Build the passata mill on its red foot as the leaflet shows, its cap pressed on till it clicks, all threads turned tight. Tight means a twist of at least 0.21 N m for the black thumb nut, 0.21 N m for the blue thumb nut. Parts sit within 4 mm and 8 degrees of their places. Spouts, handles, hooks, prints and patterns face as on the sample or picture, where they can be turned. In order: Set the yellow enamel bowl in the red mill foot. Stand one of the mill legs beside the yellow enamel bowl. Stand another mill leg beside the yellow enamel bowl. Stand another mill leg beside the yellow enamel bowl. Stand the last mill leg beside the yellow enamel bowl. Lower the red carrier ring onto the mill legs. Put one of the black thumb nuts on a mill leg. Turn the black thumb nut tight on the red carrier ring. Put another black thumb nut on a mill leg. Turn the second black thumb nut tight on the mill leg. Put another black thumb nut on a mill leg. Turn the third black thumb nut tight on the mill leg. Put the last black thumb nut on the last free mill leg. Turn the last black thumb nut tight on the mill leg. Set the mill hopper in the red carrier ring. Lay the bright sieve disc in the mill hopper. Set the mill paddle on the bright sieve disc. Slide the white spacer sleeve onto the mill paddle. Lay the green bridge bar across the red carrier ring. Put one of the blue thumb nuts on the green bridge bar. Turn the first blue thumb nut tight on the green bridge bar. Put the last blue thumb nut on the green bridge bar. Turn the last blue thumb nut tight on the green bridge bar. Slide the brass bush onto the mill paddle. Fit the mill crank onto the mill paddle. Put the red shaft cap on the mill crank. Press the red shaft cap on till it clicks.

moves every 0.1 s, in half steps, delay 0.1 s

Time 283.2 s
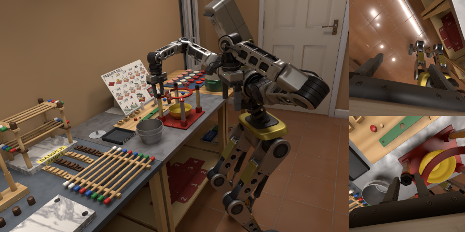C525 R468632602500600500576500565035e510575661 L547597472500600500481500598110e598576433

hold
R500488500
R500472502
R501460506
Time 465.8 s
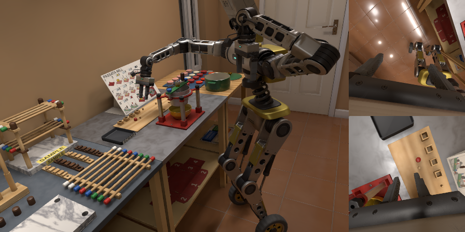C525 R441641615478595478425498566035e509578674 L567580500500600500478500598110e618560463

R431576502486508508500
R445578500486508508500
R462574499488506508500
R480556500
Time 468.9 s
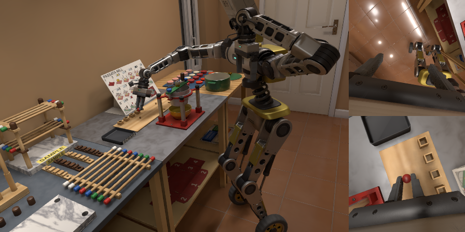C525 R435653615473590465421500561020e508589672 L567580500500600500478500598110e618560463

R584424495500476500500
R586424497500476498500
R584424497498474498500
R584424495498474498500
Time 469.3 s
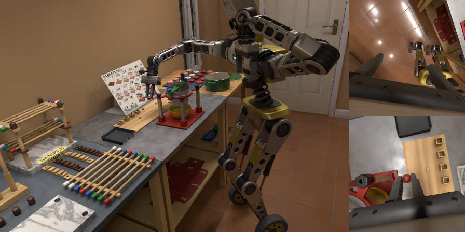C525 R452638615478590462412499547020e516581685 L567580500500600500478500598110e618560463

R584424495500476498500
R584424495500476498500
R584424495500476498500
R584424497500476498500
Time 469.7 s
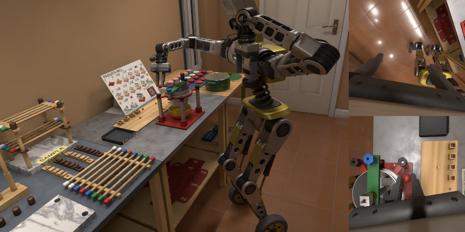C525 R473619614487590458404499528020e523577693 L567580500500600500478500598110e618560463

R584424497500474498500
R582434497500474498500e520480514
R576450495500474498500
R551484497500480498500
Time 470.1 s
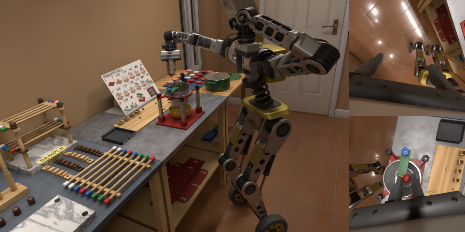C525 R489605613494590457401499512020e528574697 L567580500500600500478500598110e618560463

R525518498500486498500
R508532499498492498500
R502532500
R502520500
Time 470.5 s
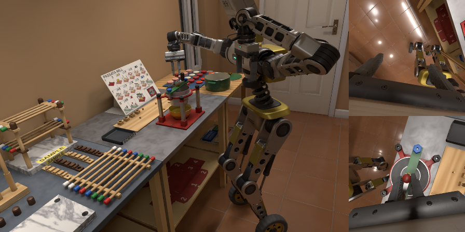C525 R496607613500590457400500501020e530575698 L567580500500600500478500598110e618560463

hold
hold
hold
R498504498
R498508498
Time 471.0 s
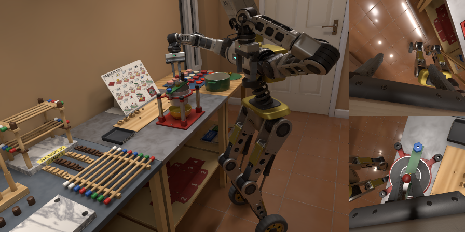C525 R496609613500590456400500501020e531575699 L567580500500600500478500598110e618560463

R498514500
R500516500
R500518500
R500518500
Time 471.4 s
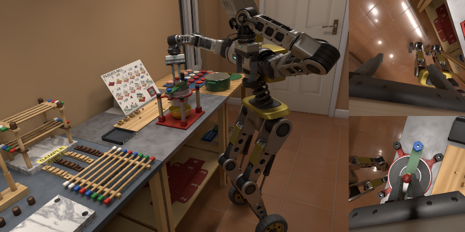C525 R496612613500590456400500501020e531576699 L567580500500600500478500598110e618560463

R500512500
hold
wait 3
R500500500500500500517
hold
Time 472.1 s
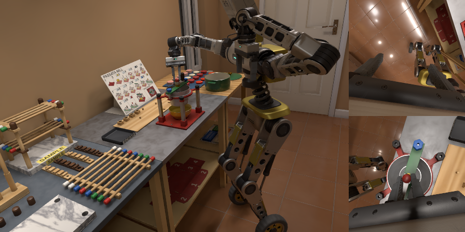C525 R496614613500590456400500501020e531577699 L567580500500600500478500598110e618560463

hold
hold
R500500500504500501500
R500500500508500501500
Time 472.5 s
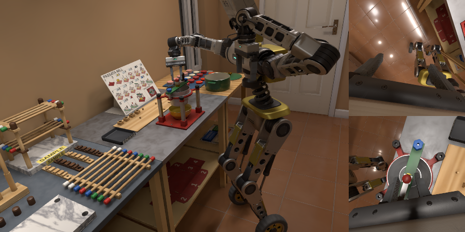C525 R496614613500590456400500501037e531577699 L567580500500600500478500598110e618560463

R500500500512500500500
R500502500518500499500
R500502498522500500500
R500500498524500500500
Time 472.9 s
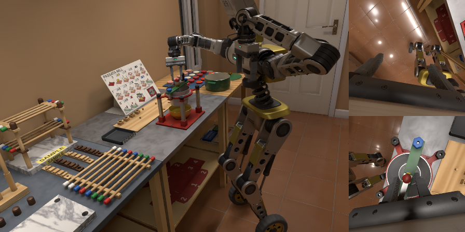C525 R496615613500594465400500501037e527575696 L567580500500600500478500598110e618560463

R500500500524500500500
R500502500524500500500
R498502500524500500500e475476469
R500500500522500500500
